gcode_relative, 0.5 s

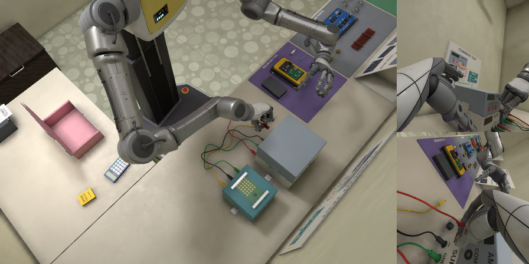R 588 -54 115, 44 -7 -89, 15 99 0, 0, tips 18 40 122, 19 63 123, 7 49 67, -11 47 60. L 652 156 167, -10 -95 -30, -68 29 -67, 104, tips 9 10 133, 25 -112 135, 6 -113 135, -11 -113 131. Camera 758 -590 1234, -30 30 -91, 81 59 -7

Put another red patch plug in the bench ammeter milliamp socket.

T1 G91 G1 X15.3 Y-4.3 Z-0.7 A0.0 B0.8 C-1.0 S0.0
T2 G91 G1 X0.0 Y0.1 Z0.0
